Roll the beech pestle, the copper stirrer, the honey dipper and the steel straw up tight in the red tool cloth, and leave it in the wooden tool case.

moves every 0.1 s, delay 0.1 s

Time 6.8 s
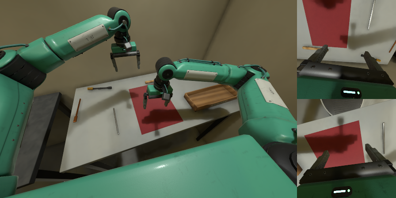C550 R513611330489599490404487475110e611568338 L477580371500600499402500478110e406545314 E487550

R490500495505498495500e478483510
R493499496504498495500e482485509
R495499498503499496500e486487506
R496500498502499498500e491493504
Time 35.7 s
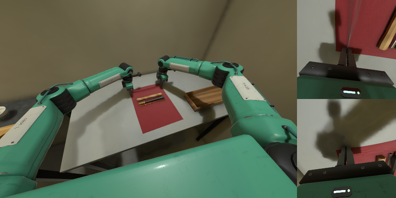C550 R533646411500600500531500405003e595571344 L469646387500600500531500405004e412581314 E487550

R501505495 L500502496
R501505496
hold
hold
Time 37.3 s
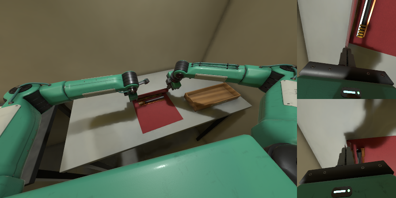C550 R542627381488592538529539413002e631562325 L479626358488592538528540413002e397572309 E487550

R511520466508500503500 L511521465507500502500
R509523469507500502500 L509523469506500502500
R507525475 L507525475
R505524481501500500512 L505524481501500500512
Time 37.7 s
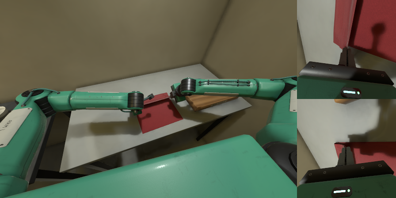C550 R547637368485587547527550418002e641567314 L483636344485587547527550417002e399578309 E487550

R503517488 L503518488500500500500
R502509494 L501510494
R500503498 L500503497
hold
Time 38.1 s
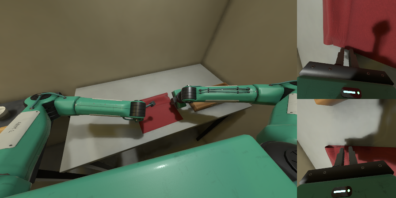C550 R548643364485587547528550418014e642570312 L484642340484587547527550418014e401583309 E487550

R499499499
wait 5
L498500499
hold
hold
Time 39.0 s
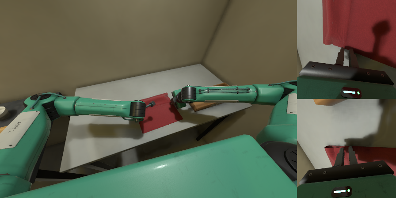C550 R548643364485587547528550418014e642570312 L484643340484587547527550418014e401583309 E487550

hold
R502500491495500498500 L502500492495500498500
R504499483489500496500 L505499484489500496500
R506491480486500495500e498488504 L505492480486500495500
R506483478485500495503 L506483478485500495503
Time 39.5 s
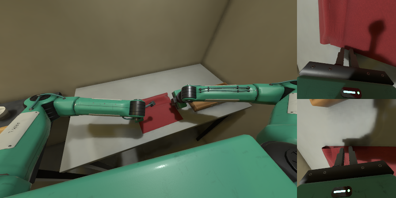C550 R549643360487591540529542414014e642569312 L485643337487591540528542414014e400584308 E487550

R507478473484500495500 L508478473484500495500
R509477467484500495510 L510478468484500495511
R510481460483500494500 L512482462483500495500
R510488455483500494500 L513489457483500495500
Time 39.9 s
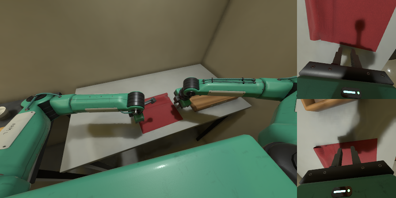C550 R553636350494598519531520407026e643564312 L489635326494598519530520407026e400583308 E487550

R507496457487499496500 L512497459488500496500
R503502465493500498500 L510503467493500497500
R500503479497500499500 L505503480
R499501492499500499500
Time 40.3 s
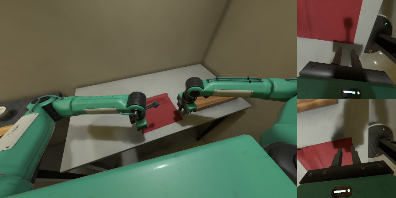C550 R556634333500600501531501405026e645563310 L494633310500600501531501405026e402588308 E487550

hold
hold
hold
L500499499
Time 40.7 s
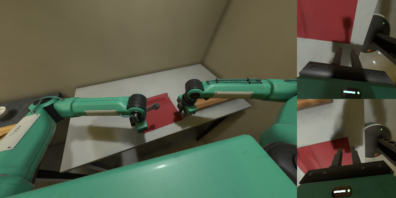C550 R556634331500600500531500405026e645563310 L494633308500600500531500405026e402588308 E487550

hold
L501499499
hold
hold
hold
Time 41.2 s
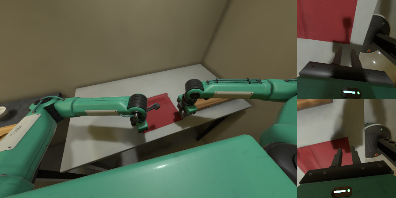C550 R556634331500600500531500405026e645563310 L495633308500600500531500405026e403588308 E487550

R505513506500498500500e501501499 L501513502500498500500
R510525512500497500500e503503497 L504526505500496500500
R511527510500498500500 L503528504
R507521504 L501521501
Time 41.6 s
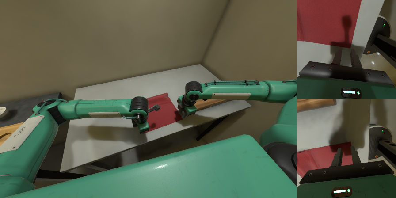C550 R558640334500600500534500406026e645564309 L496639310500600500534500406026e403591308 E487550

R503514500 L499514499
R500508499501500500493 L499509499501500500493
R499504501 L498505501
R498501502500500500493 L498501502500500500490
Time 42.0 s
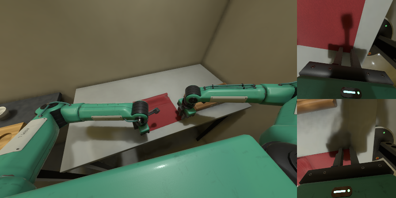C550 R560647335500600500534500406019e645566309 L496646310500600500534500406022e403595306 E487550

R498501503 L498500503
R498500503500500500494 L498500503500500500494
R498500503500500500494 L498500503500500500494
R498501503500500499495 L498500502500500500495
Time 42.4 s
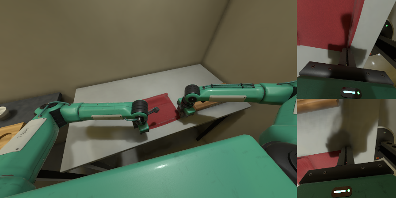C550 R560647337500600500534500406003e645567309 L496647312500600500534500406003e403594306 E487550

L498500502
R499501502
L499500501
hold
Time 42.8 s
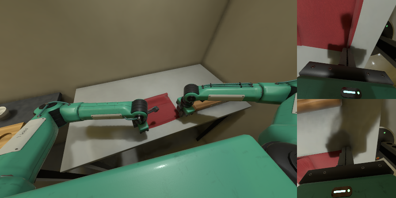C550 R559647338501600500534500406001e644567311 L495647313500600500534500406002e403594306 E487550

hold
hold
R498491504 L498491504
R495481510 L496481510
R493474513 L494474514
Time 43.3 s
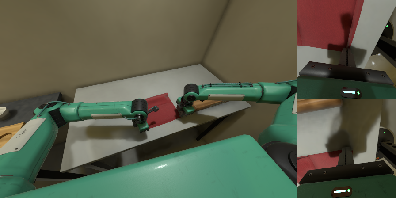C550 R559647338501600500534499406001e644566311 L495646313500600500534500406002e402593306 E487550

R494474513 L493474513
R496482508 L495483508
hold
L500499499
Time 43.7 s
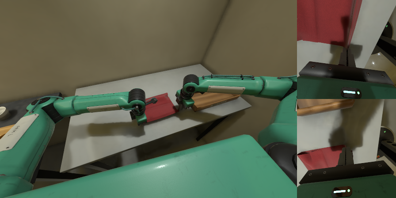C550 R557637344501600500534500406001e642564313 L493636319500600500534500406002e401588308 E487550

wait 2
R499499499
hold
L498500499
hold
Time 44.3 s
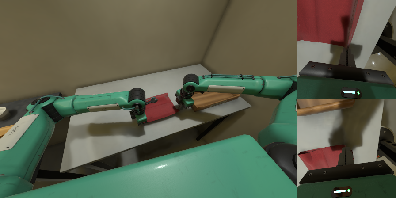C550 R557637344501600500534500406001e642564313 L493636319500600500534500406002e401588308 E487550

hold
hold
hold
R495485510 L495485510
R491471521e490488513 L491471521
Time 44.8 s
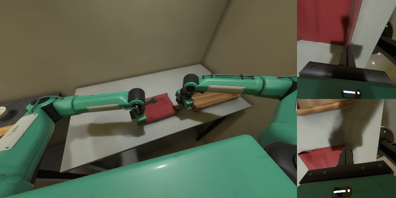C550 R557636344501600500534499406001e642564313 L493636319500600500534500406002e401588308 E487550

R489465527 L489465527
R489466527500499500500 L488467527
R489467528 L489467528
R488468528 L489467528
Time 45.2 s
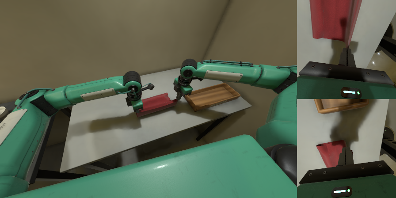C550 R552622356501600500535499406001e638559318 L488621331500600500534500406002e399579309 E487550

R488470528 L489469528
R488472529 L488472529
R487477531e480490517 L487478531
R486483533e479491517 L486484533
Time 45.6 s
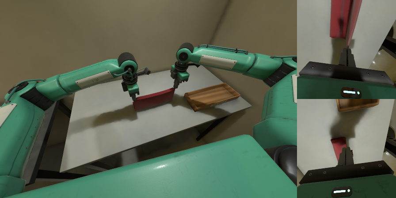C550 R548611367501600500535499406001e631555325 L484610342500600500534500406002e398570310 E487550

R486491534502500501500e479496516 L486491535502500501500
R485497535504500502500e478500516 L486497536504500502500
R485503536506500502500e480503514 L486503535506500502500
R486508535507500502500e482505512 L486508535507500502500
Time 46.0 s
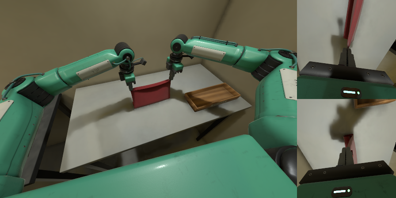C550 R542607384499600503535503406001e622552331 L478606360498600503534503406002e399567311 E487550

R487513533507500502500e483508511 L486513534508500503500
R487515533508500503500e484509510 L486515533508500503500
R488519530508500503500e485511509 L487519529507500502500
R489523527507501502500e485513509 L489523527507500502500
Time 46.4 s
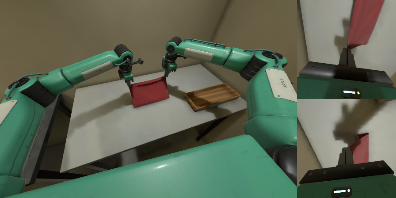C550 R536613399495599513535514407001e615555336 L472612375495599513534514407002e401567312 E487550

R489527524507501502500e486514507 L490525524508500503500e504508501
R491528521508500503500 L491528520508500503500e504513500
R493530517507500503500 L493529517507500502500
R495531514507500502500 L494531514507500502500
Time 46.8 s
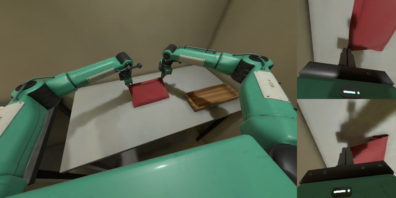C550 R533623409492597521534523409001e610560339 L469622384492597521533523409002e402571312 E487550

R495527511506500502500 L495527510506500502500
R496523507505500502500 L496523506505500502500
R498524503504500502500 L498524503504500501500
R500527499503500501500 L499527500
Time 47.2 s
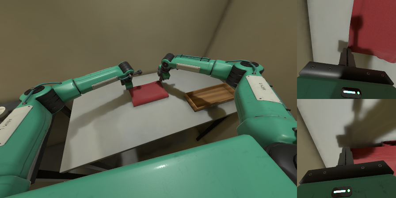C550 R531636414489595530533532411001e608567339 L467635389489595530532532411002e403576311 E487550

R500522497499500499500 L500523497498500499500
R500514496494500497513 L500514496494500498512
R500506497491500497500 L499506497492500497500
R499502498492500497500e484497507 L499502498492500497500
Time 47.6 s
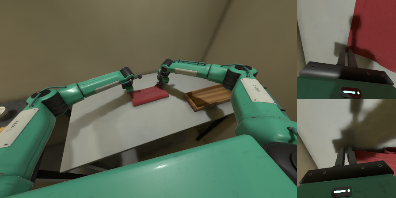C550 R531645414491596525534527410013e606571340 L467644389490596525533527410014e404581311 E487550

R499499499495500498500 L500500499495500498500
hold
hold
hold
hold
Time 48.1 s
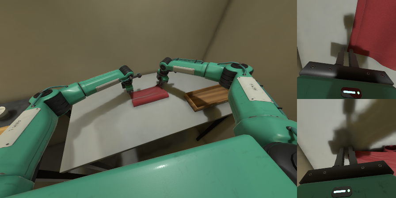C550 R531645414493598519534520408013e602570341 L467645389493598519533521408014e406582311 E487550

hold
R502499504499500499503 L497499504498500499500
R506499510497500499504 L496498509497500498500
R507496512496500499500 L496490509496500498500
R506491511497500499504 L495481504496500499503
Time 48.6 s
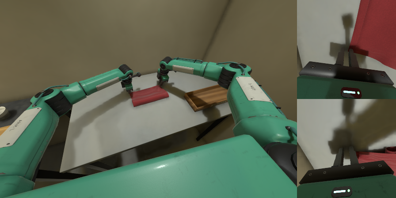C550 R532645416494598517534518408017e600570342 L466644391494598517534518408014e408581312 E487550

R502480504497500499500 L487471494496500499500
R499473498497500498500 L478468485496500499500
R497480496 L483479487
R498493498 L493493494
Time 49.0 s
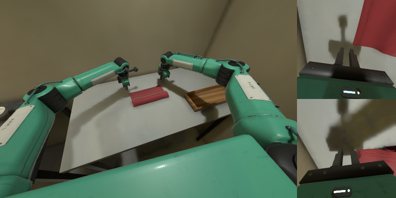C550 R534640419495599512534513407021e598568343 L462636390496599511534512407017e403576311 E487550

hold
R501500500
hold
hold
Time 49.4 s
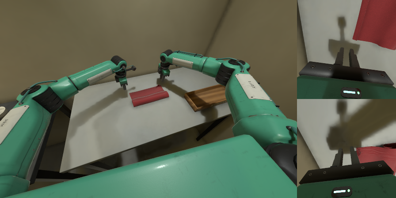C550 R534637419496599511534512407021e597567343 L460633388496599510534511407017e402575311 E487550

hold
hold
hold
R495490489499500500503 L488487487498500499504
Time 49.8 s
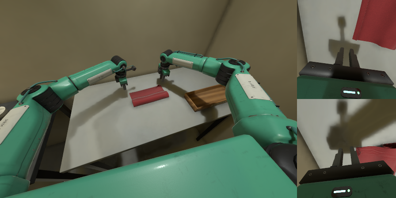C550 R534637419496599512534512407021e598567343 L460633388496599510534511407017e402575311 E487550

R489481478498500499519 L477476474497500498509
R483478467498500499500 L471472467497499498500
R479483459497500499516e502492500 L473476464496499498513
R478489457497500499500e501493500 L476479465496500498500
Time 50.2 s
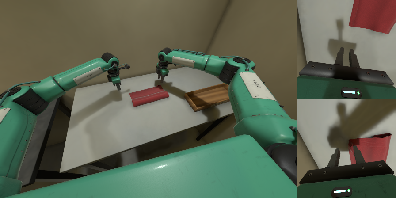C550 R529631409497600509534510407051e600564343 L451624378498600506535507406021e392573306 E487550

R478493456497500498517e498495501 L478482468496500499500
R478497455496500498500e495500502 L481486472496500499500
R478499455496500499514e495500502 L485489476497500499500
R479502457497500499500 L492493485
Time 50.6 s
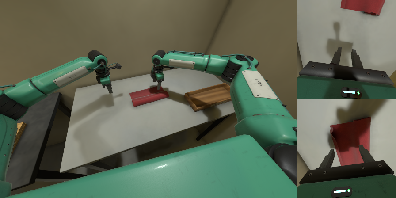C550 R519628390499600505534504406084e601562343 L442617366500600501534501406030e380570298 E487550

R481504461497500499500 L498497494499500500500
R485505467
R488506474497500500500 L500500500
R493503485
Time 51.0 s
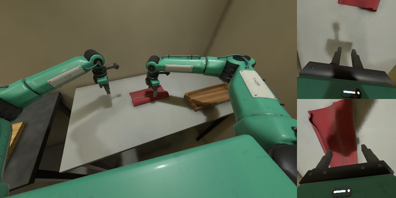C550 R512630375500600501534501406087e599562344 L441615363500600500534500406030e377569296 E487550

hold
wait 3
L501499499
R501500499
L501498499
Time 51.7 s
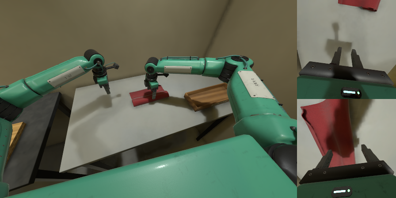C550 R510631373500600500534500406087e598563344 L441615363500600500534500406030e377569296 E487550

hold
R500499499 L501499499
hold
R500501500
R498513504
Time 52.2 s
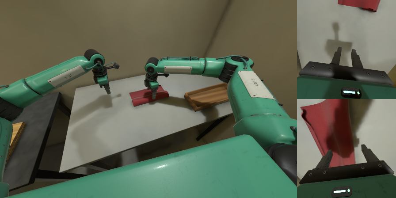C550 R511631373500600500534500406087e598563344 L441615363500600500534500406030e377569296 E487550

R497525507 L500499499
R498529505
R499525501e492512501
R500518499e496507500
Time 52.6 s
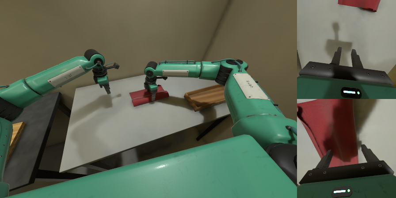C550 R510640375500600499534499406087e596568344 L441615363500600500534500406030e377569296 E487550

R500513498501500500486
R501507498
R501501498500500500471
R501500497
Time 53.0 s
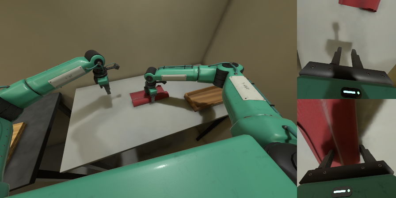C550 R510647375501600500535500406077e595571344 L441616363500600500534500406030e377570296 E487550

R501500497500500500490
R501500496500500500490
R502500496500500500490
R502500496499500500490
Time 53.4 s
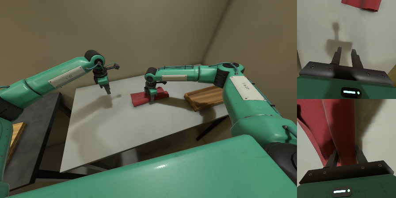C550 R510647374500600500535500406049e596571344 L441616363500600500534500406030e377570296 E487550

R501500497499500500490
R501500497500500500490
R501500497500500500490
R501500497500500500490
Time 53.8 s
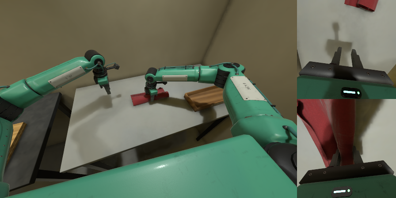C550 R510647373500600500535500406033e596571344 L441616363500600500534500406030e377570296 E487550

R500500498500500500490
hold
hold
hold
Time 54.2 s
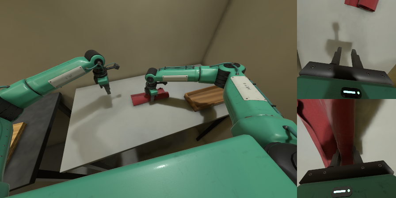C550 R511647373500600500535500406033e596571344 L441616363500600500534500406030e377570296 E487550

hold
R500499499507500503500
R500497499514500505500
R501497499516500506500
R501497500513500505500
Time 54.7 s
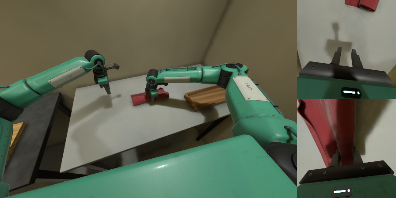C550 R511646373497599510535510407033e600570343 L441616363500600500534500406030e377570296 E487550

R500499499501500500500
R499503500489500496490
R499502500485500495490e482498507
R500502499487500495490
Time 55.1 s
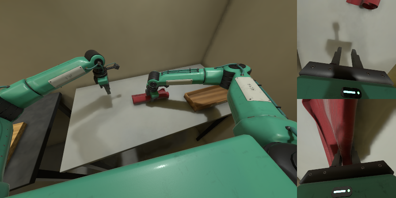C550 R510646373495599516535517408025e600571343 L441616364500600500534500406030e377570296 E487550

R500501498492500497490
R500500498497500499490
hold
hold
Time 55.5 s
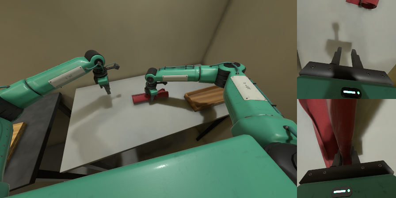C550 R511647373500600500535500406023e596570344 L441616363500600500534500406030e377570296 E487550

R500500499
hold
hold
hold
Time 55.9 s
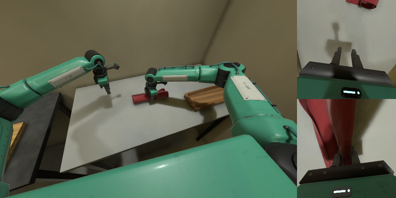C550 R510647373501600500535500406023e596570344 L441616363500600500534500406030e377570296 E487550

hold
R501486499
R503470499
R510457499
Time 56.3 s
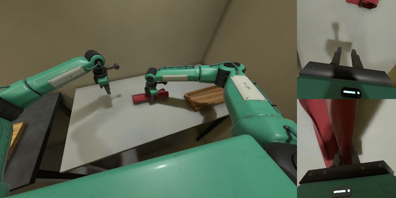C550 R511645372501600500535500406023e597569344 L441616363500600500534500406030e377570296 E487550

R518452497
R527453497e526476491
R535458497e529478488
R542465497e534484483
